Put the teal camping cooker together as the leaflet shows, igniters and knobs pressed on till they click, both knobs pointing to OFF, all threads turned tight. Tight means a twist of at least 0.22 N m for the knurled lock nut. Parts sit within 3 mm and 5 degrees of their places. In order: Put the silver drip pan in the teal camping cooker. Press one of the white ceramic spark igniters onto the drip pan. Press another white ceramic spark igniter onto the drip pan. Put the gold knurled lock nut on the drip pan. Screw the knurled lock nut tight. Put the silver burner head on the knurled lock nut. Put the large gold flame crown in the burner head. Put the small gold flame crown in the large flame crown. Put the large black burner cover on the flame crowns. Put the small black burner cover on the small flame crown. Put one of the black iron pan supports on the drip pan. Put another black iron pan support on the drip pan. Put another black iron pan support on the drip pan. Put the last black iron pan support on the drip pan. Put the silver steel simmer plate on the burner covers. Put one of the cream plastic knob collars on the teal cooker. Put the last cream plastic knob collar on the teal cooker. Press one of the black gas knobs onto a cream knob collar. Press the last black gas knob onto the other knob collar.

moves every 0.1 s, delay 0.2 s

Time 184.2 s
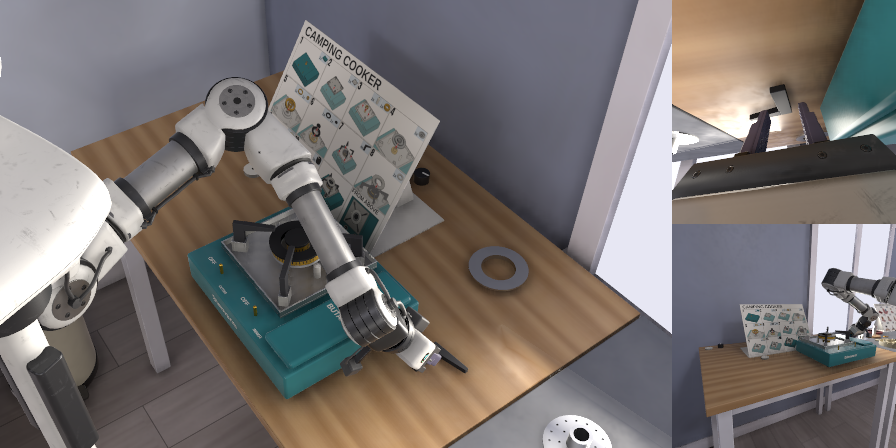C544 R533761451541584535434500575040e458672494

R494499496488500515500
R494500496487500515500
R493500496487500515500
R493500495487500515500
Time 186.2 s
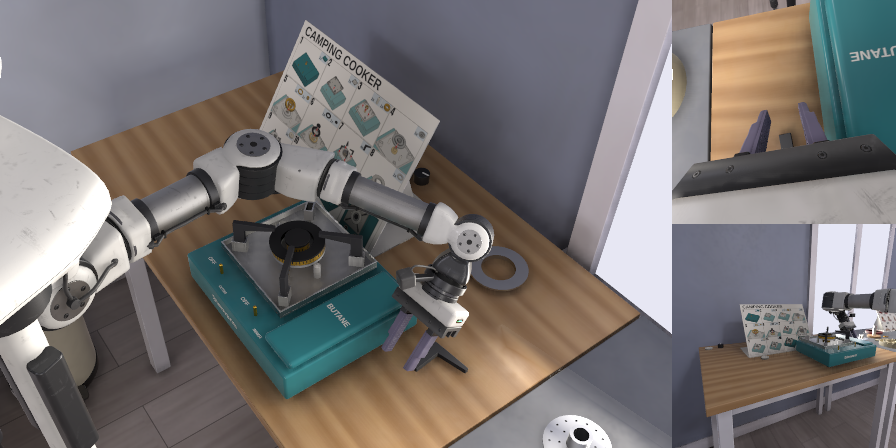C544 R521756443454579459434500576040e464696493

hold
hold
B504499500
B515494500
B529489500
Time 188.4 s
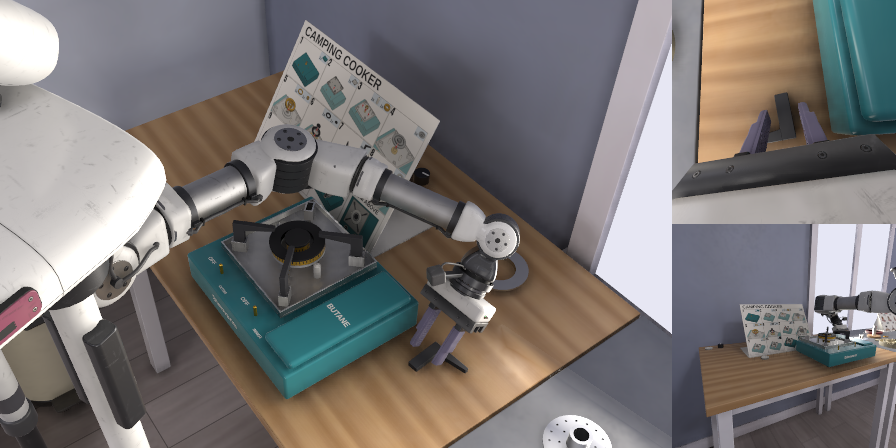C544 R534765451454579459434500576040e477701501

hold
hold
hold
R500501500500500500460
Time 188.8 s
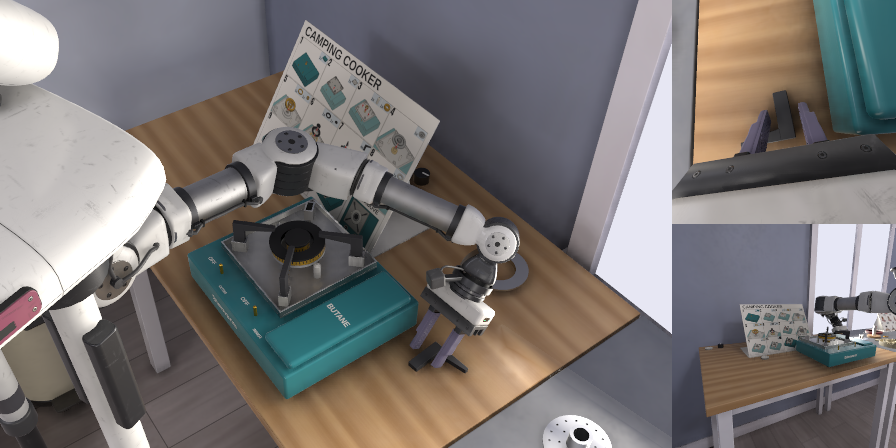C544 R534766452453579460435500576040e477701500

hold
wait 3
R499501500
hold
hold
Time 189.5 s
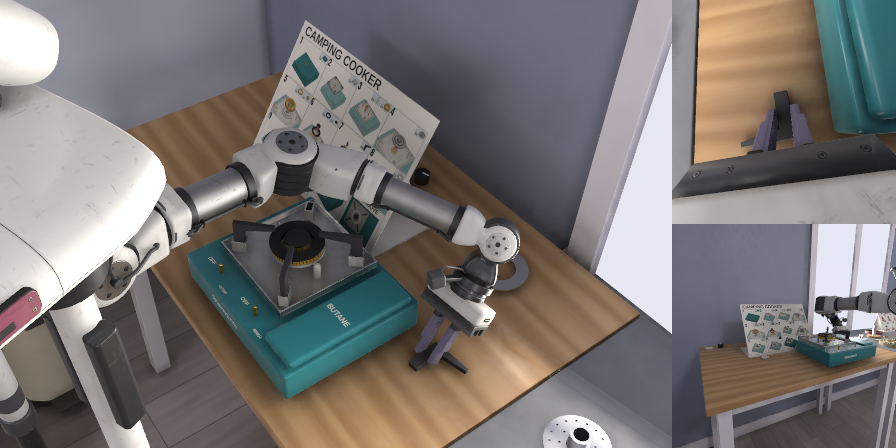C544 R534766451454579460435501576019e477701500

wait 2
R499489500
R500477501501500500500
R501465502504503496500
R501459503506505492500
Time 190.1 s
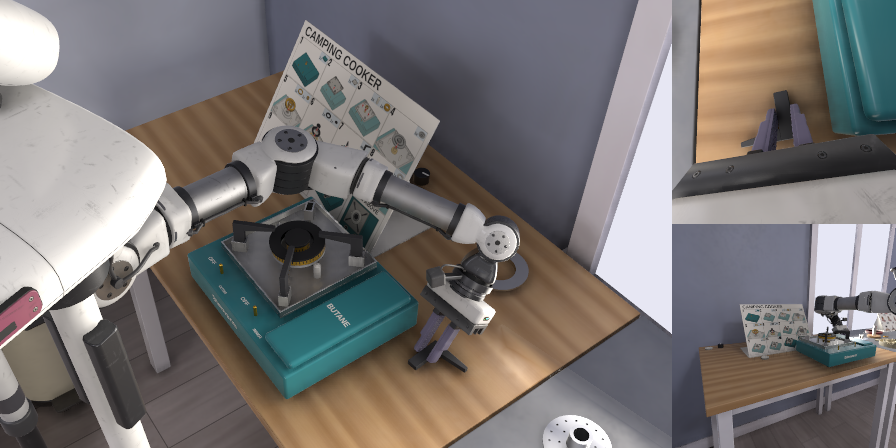C544 R534763451453579460435500576019e477700501

R501454504508508488500
R500452507509509487500
R498453509509509486500
R496456511508509486500
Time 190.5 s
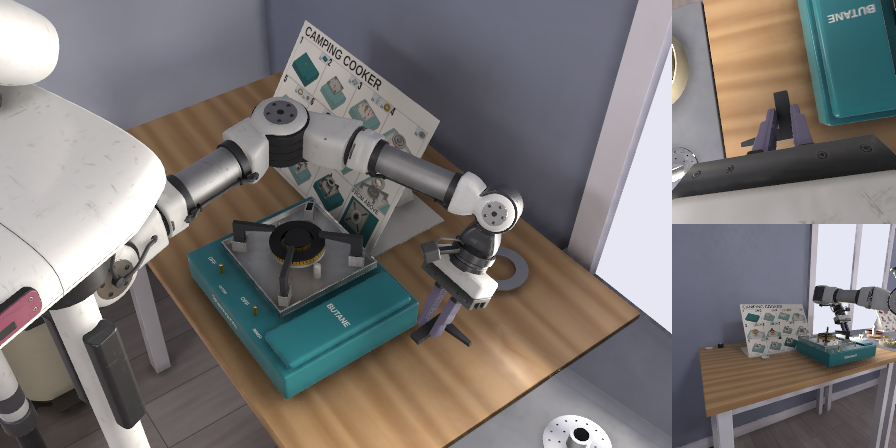C544 R534744453463589474443500582019e473684504

R493461515508510485500
R490466519508510485500
R486472524507509484500
R483479527506509484500
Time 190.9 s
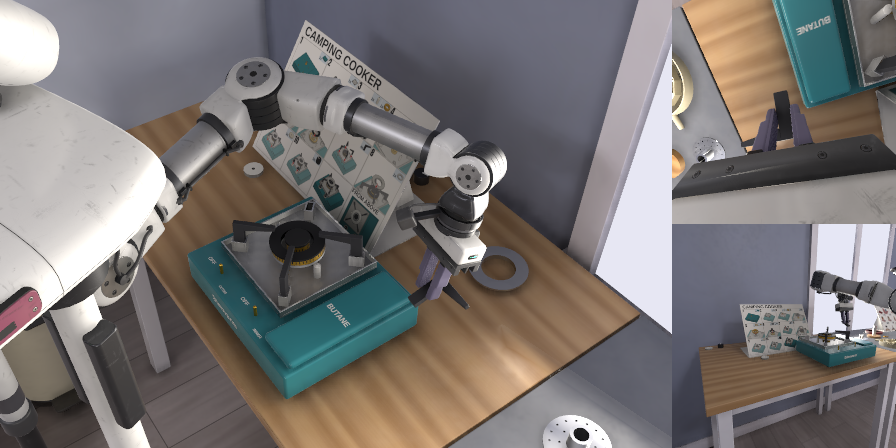C544 R532729458478597488453500589019e467672507

R477487533506510484500
R473493537506510484500
R471497540505509484500
R470498540504509484500e430511523
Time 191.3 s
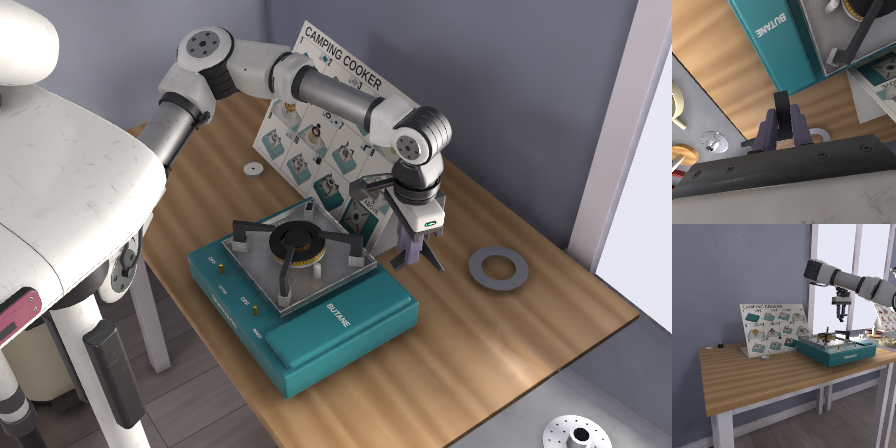C544 R522721472503600501468500595019e442663518

R470499540503510484500
R470499540503510483500
R470498540503509483500
R469497539502509483500
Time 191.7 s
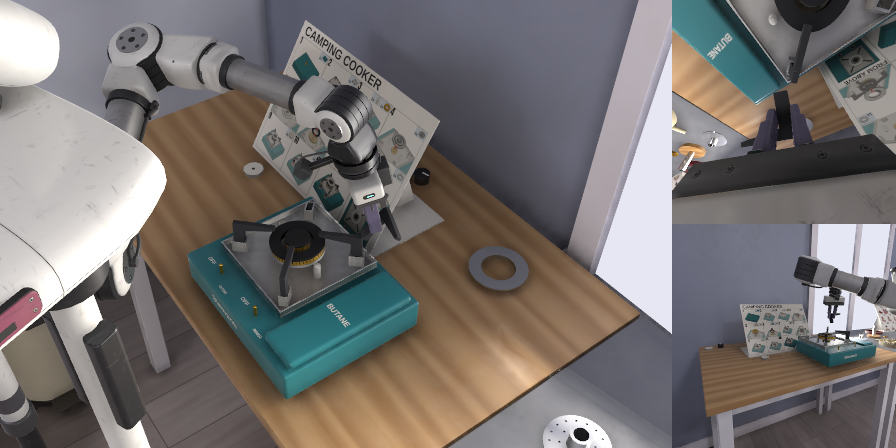C544 R510721487524597504480501598019e420667524

R469497538501509483500
R469498538501509483500
R470499538500509483500
R471500536500510483500
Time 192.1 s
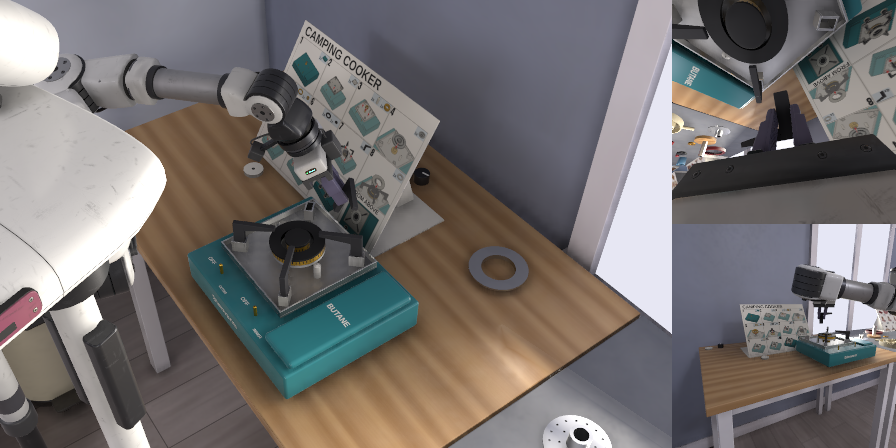C544 R496720505551586502495501600019e379686522

R475503532499509484500
R479508527499509485500
R486517517499508487500
R493525509499507488500
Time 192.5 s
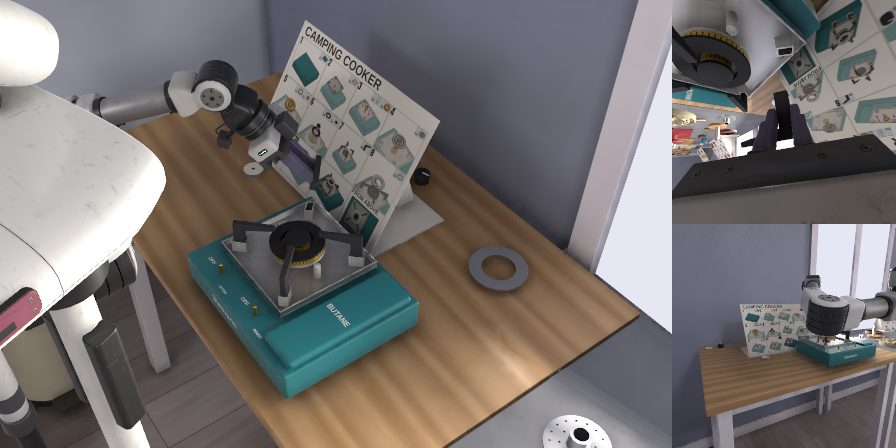C544 R485721518569572493509501600019e360709510

R498528503499505491500
R500526500499503495500
R500516499
hold
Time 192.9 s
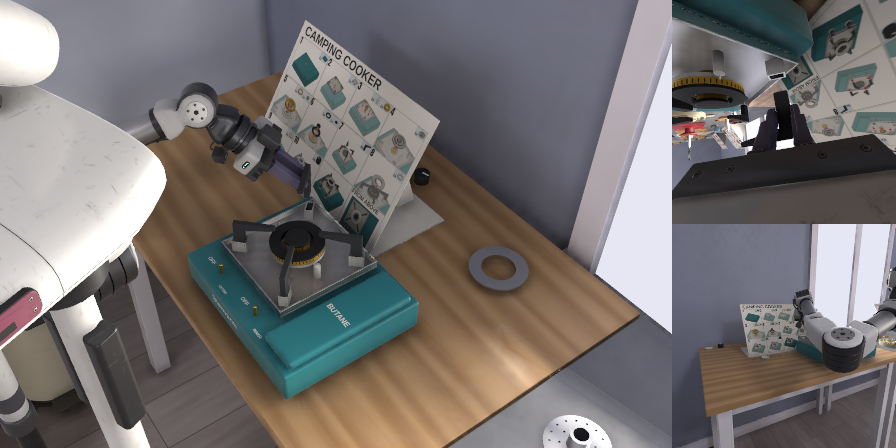C544 R483732520578562487516501599019e356725502

hold
hold
R501502500500500499500
R501504500e502509496
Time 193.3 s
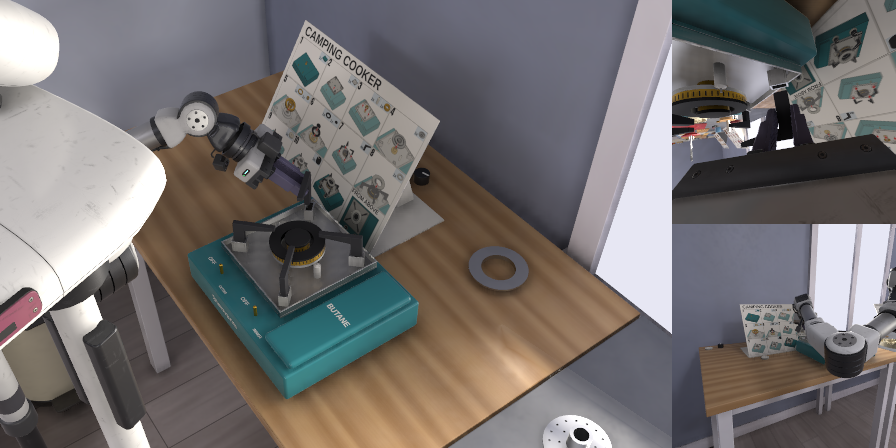C544 R483733520577562487516501599019e356726502

R501508499e501511495
R500510499e500508496
R500508500e499505497
Re500501499
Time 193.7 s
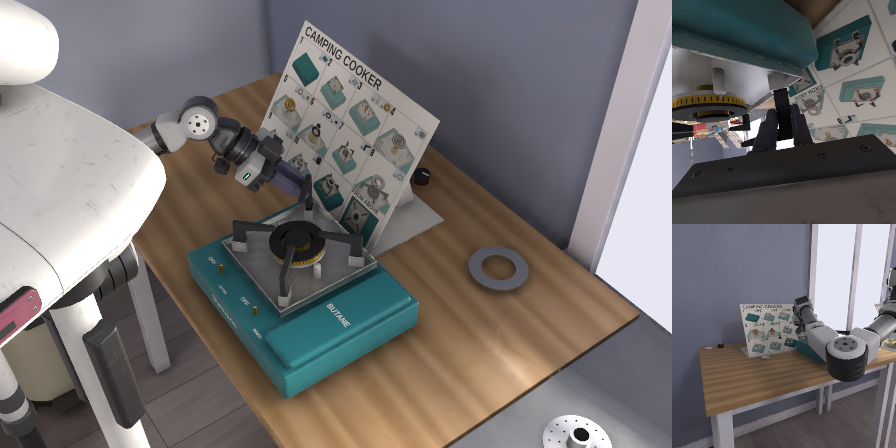C544 R483736520578561487516500599019e357730500

hold
hold
R499504500
R499509500
R499511500500500500500
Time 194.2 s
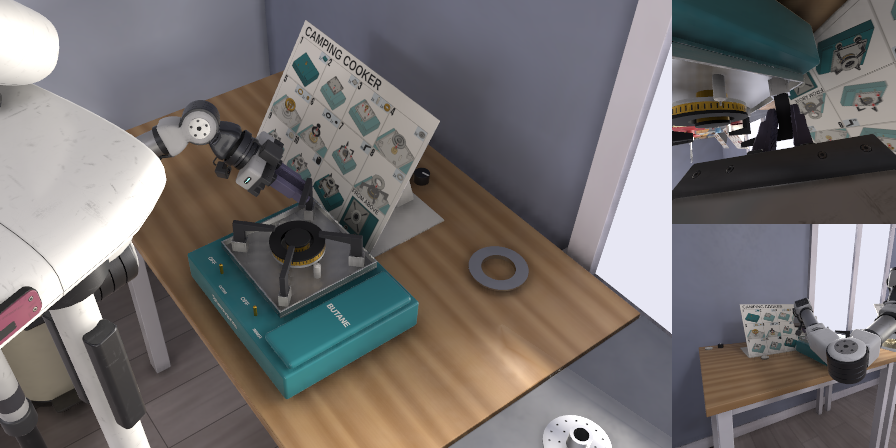C544 R483737520578561487516500599019e357730499

R499509500
R499506500
R499503500500500500512
hold
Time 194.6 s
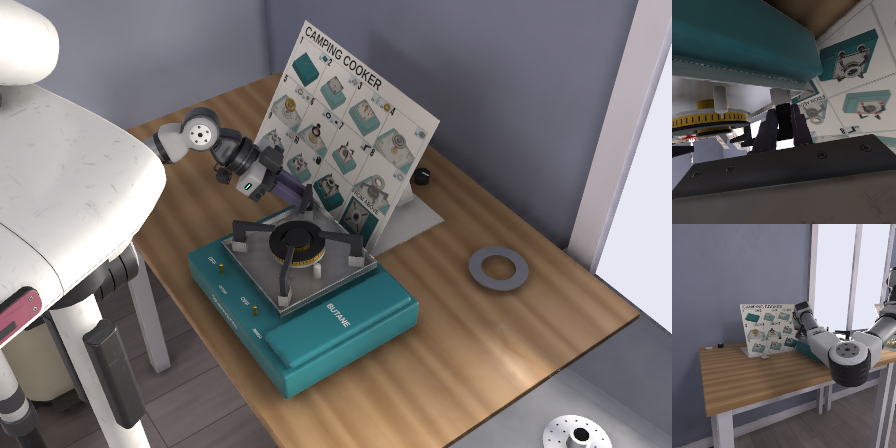C544 R483741520578561487517500599019e357732498

hold
hold
hold
hold
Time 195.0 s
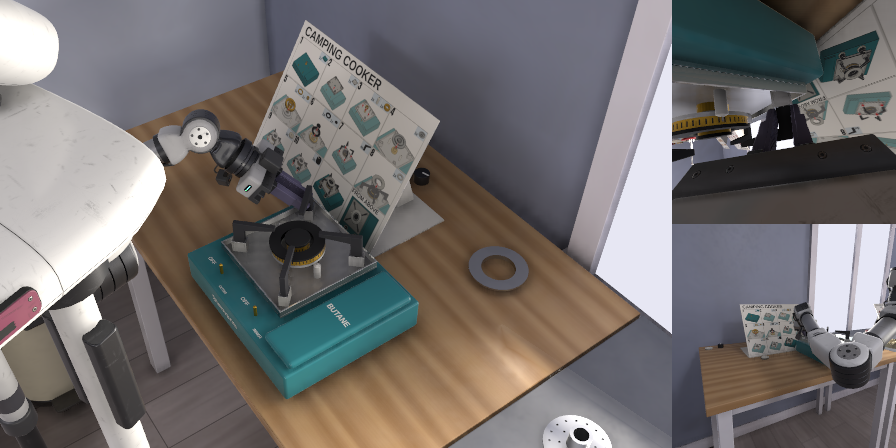C544 R483741520579560487517500599019e357733498

hold
hold
R492493502
R484487503
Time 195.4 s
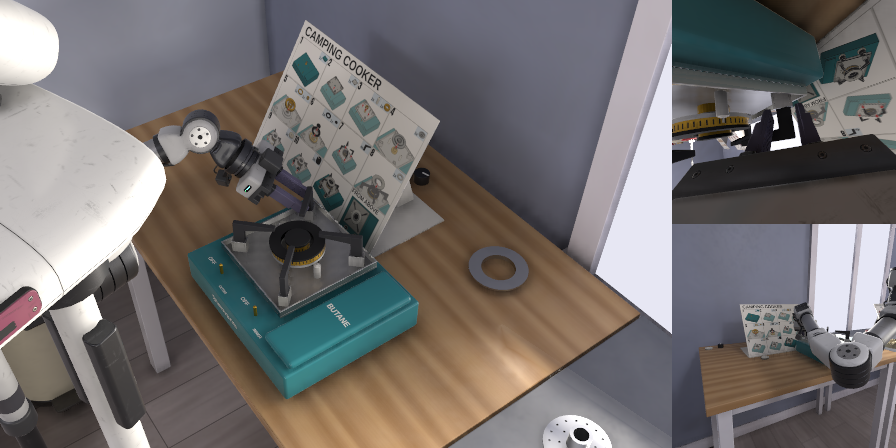C544 R483742520578561487517500599031e356733498

R484478503
R492473501500501501500
R511472496501503505500
R530474489502505509515
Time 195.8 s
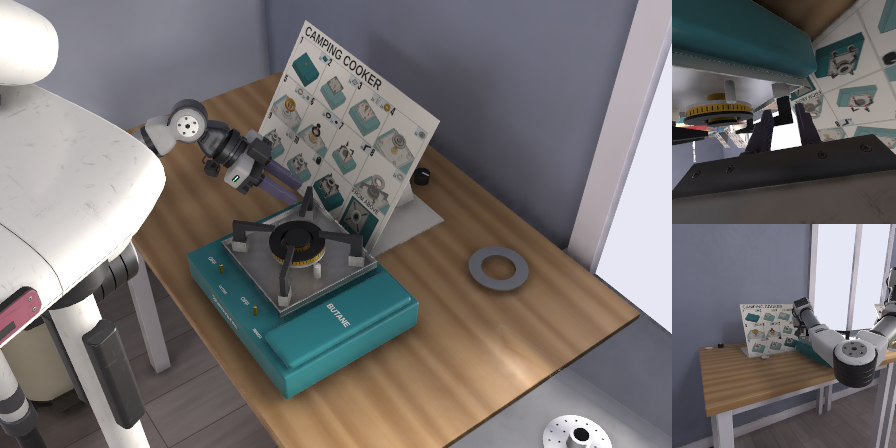C544 R478733521578561486517500599031e353728497

R544483484503507512500
R549493482504508514500
R551499481504509515500
R551501481505509515500
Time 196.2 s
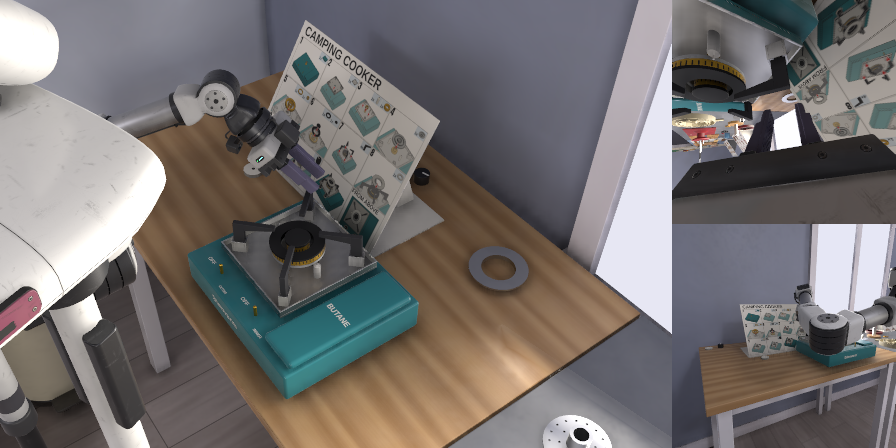C544 R494726515565574482526500597042e370710516

R551502482506509514500
R552502482506508513500
R552502482507508514500
R551502483507509514500
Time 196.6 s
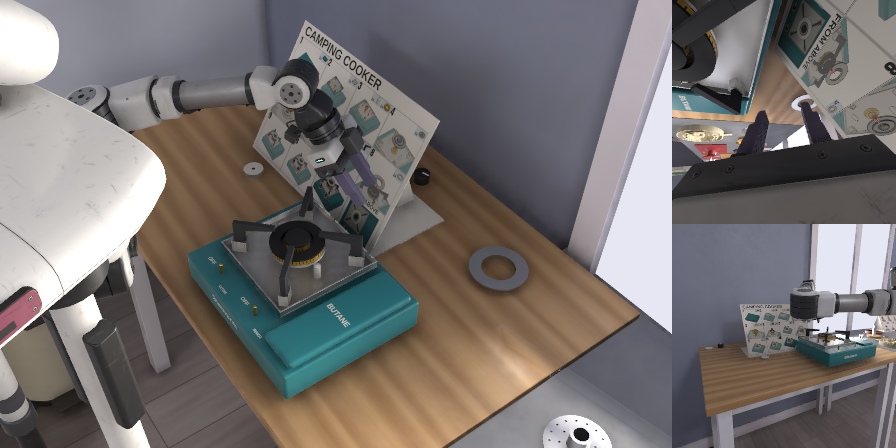C544 R512727509548585480537500593046e393698526

R551501483508509513500
R551502483508509513500
R551503483509508513500
R550506484509508513500
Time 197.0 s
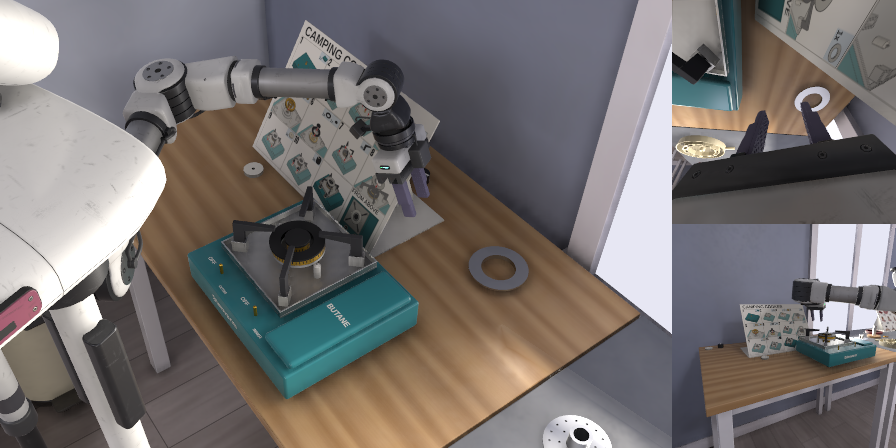C544 R534727502528595484549500587046e426685527

R547516485509508511500
R542526487508508510500
R532534491506506507500
R522536494505504505500
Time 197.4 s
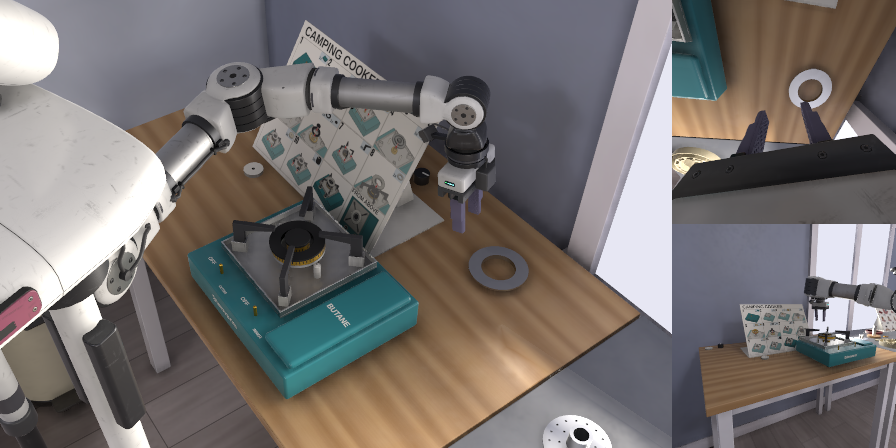C544 R557733495507600494560501580046e464680511

R513537498
R508537498502501501500
R505536499502501501500
R504534499501501501500
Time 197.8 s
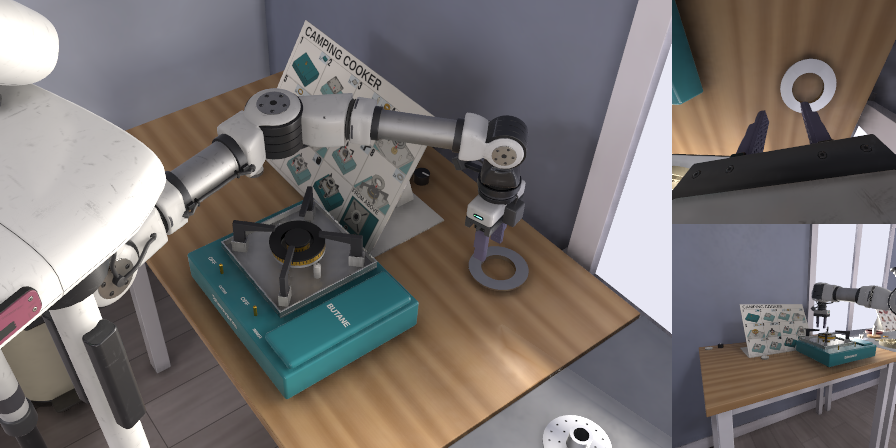C544 R564748493501600499563500578046e474687504

R502529500
R501524500
R500514500
hold
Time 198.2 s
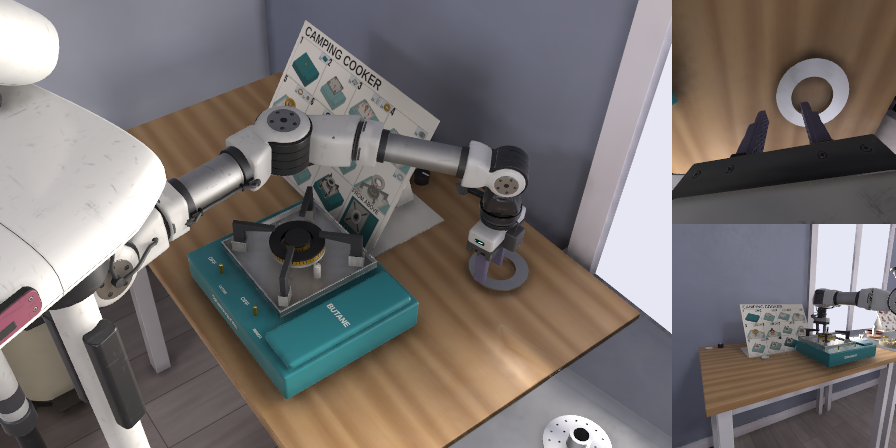C544 R565759493500600500563500577046e476692502

hold
hold
R500506501
R500512501
R500515501
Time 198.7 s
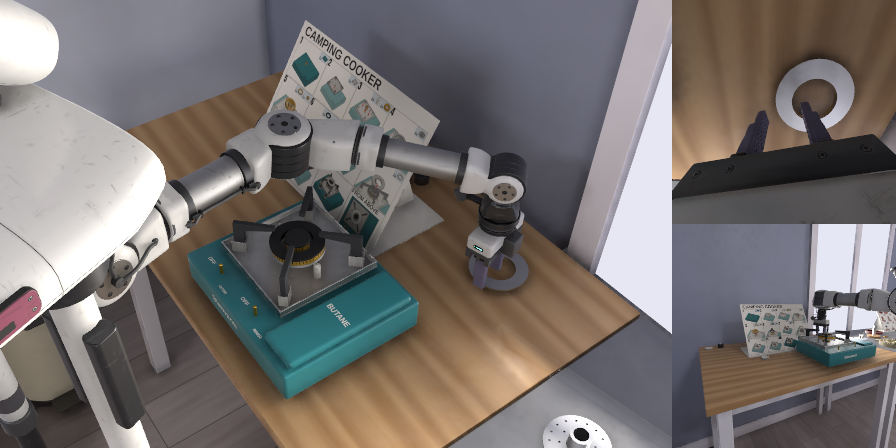C544 R565761493500600500563500577046e476694502

R500513501501500500500
R500507501
R500502500
hold
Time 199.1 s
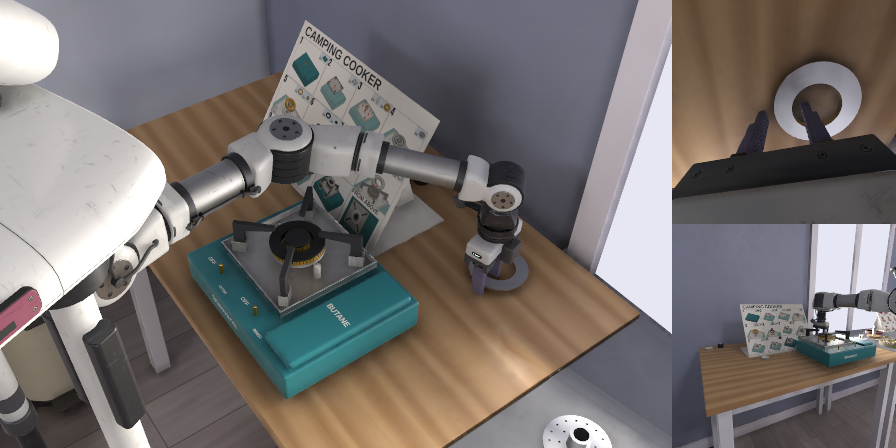C544 R565767494500600500563499577046e476697502

R500500500500500500460
R500500500500500500460
R500500500500500500460
hold
R500500500500500500460
hold
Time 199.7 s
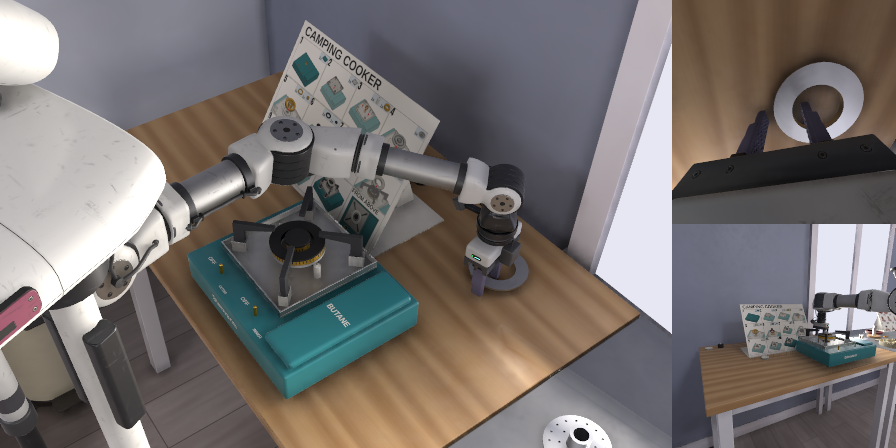C544 R565767494500600501563499577033e476697502

hold
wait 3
R500489500
R501477500
R501466501
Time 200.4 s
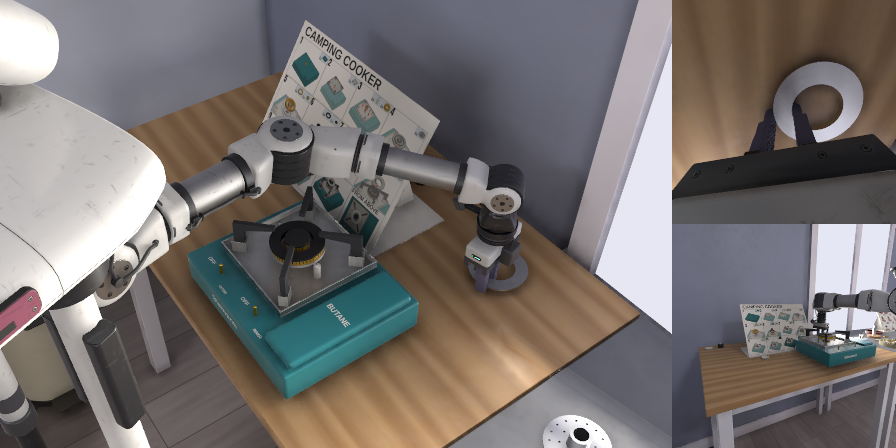C544 R565767494500600501563499577024e476697502

R499460500
R495453500
R490449499
R479451499
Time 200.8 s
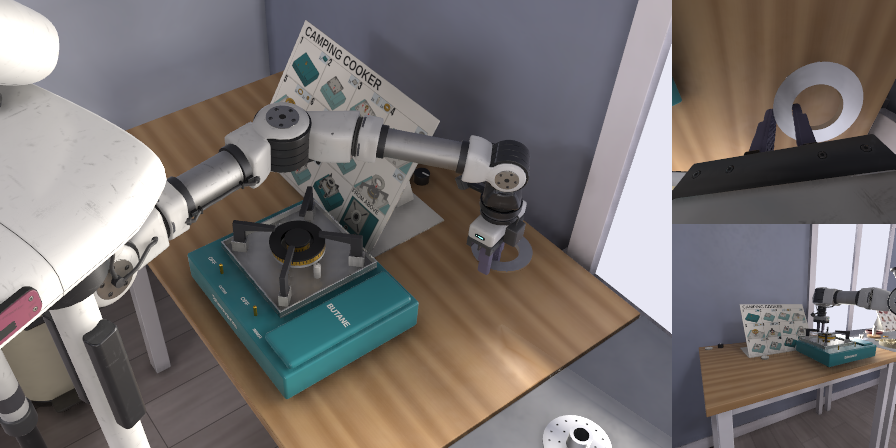C544 R564750494500600500563499577024e475688503

R469457499
R459468498
R452478497e460488526
R447488497
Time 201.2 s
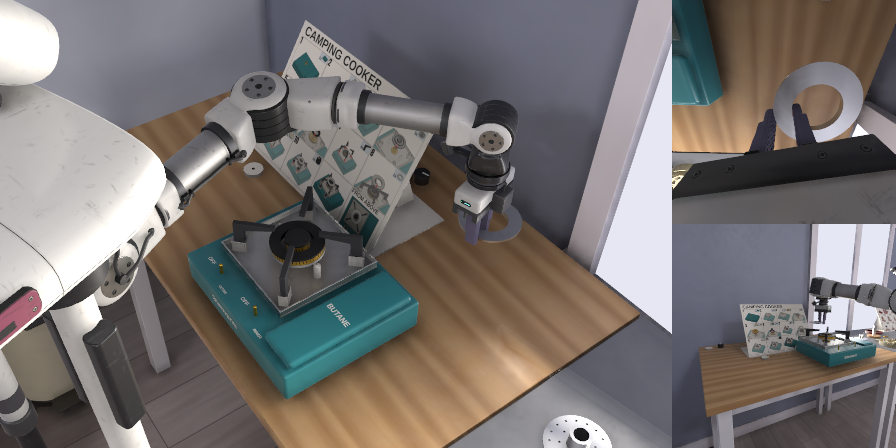C544 R555734493501600501563499577024e468679508

R445494497
R444497496
R444497496
R444497497
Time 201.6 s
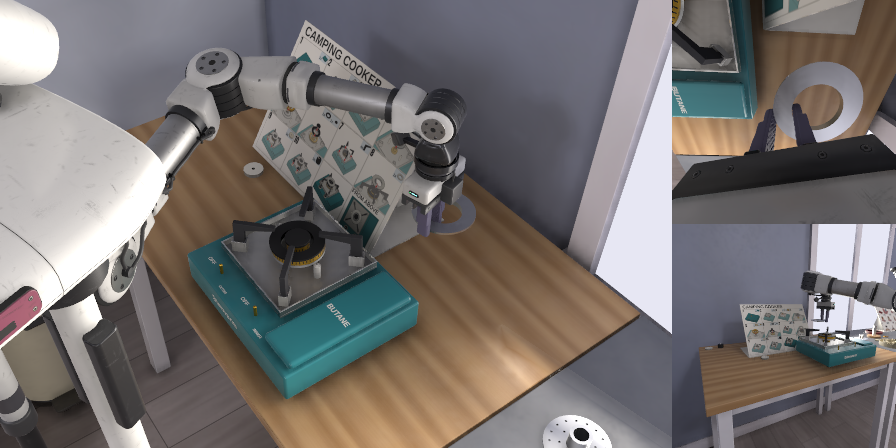C544 R533729491501600501564499577024e450675518

R445496496
R445497496
R445497496
R444497497
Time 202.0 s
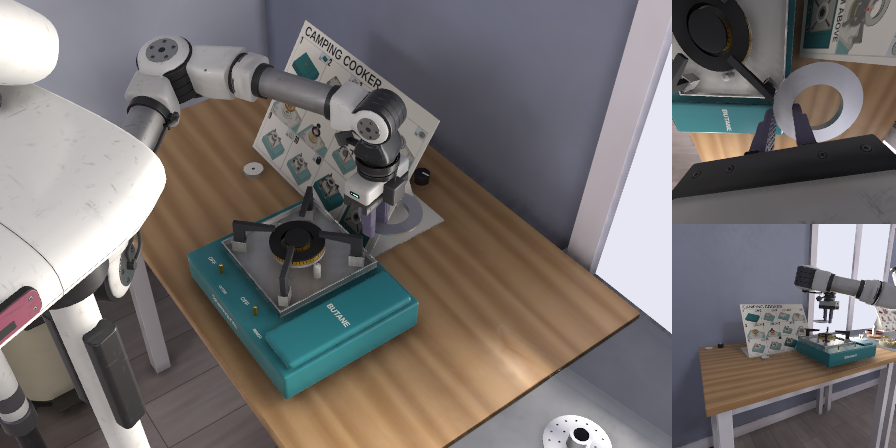C544 R510728489500600501564499577024e430673524

R445498497
R447500496
R452502496
R463505497500500500500
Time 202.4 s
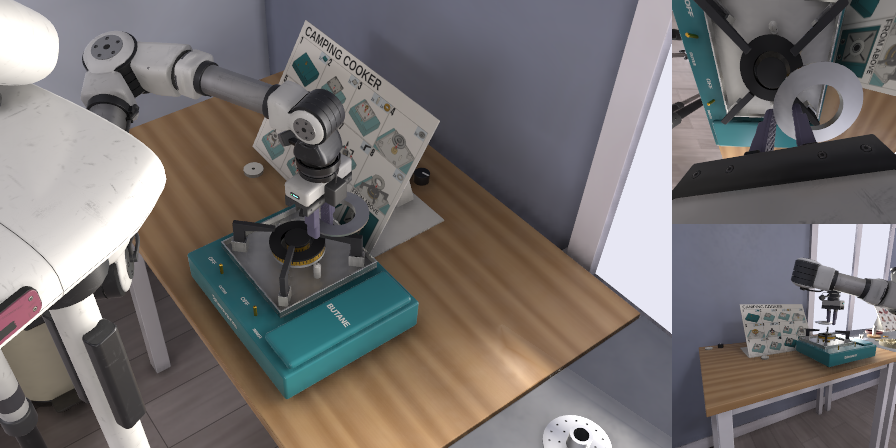C544 R484727487500600501564499577024e403672525

R475508498
R487506499
hold
R500500500
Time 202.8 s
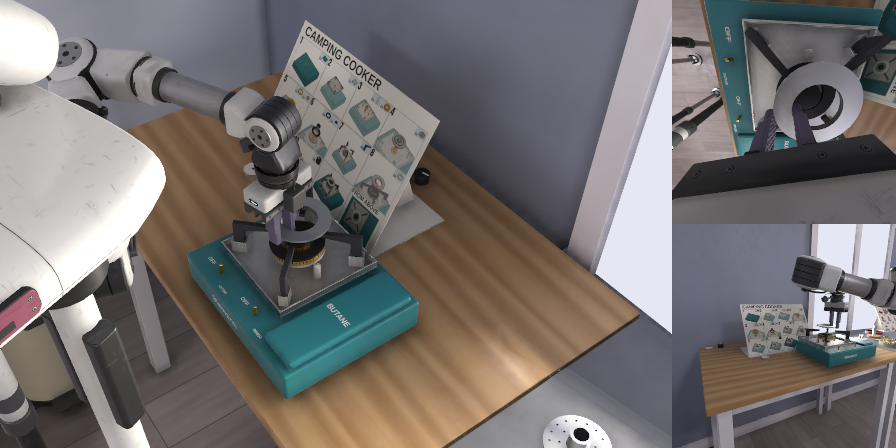C544 R473730486500600501563499577024e391674524

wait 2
R500501499
R500504498501500500500
R500506499
R500507500
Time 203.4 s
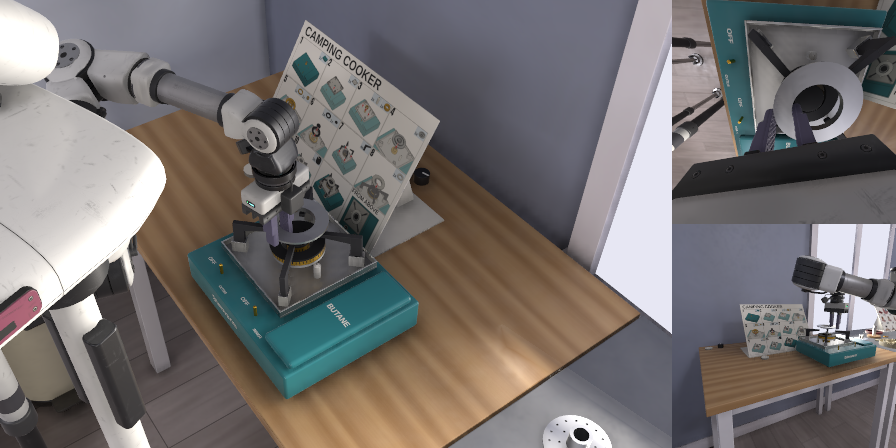C544 R473730486500600501563499577024e392674524

R500508500
R500507500
R500504500
hold
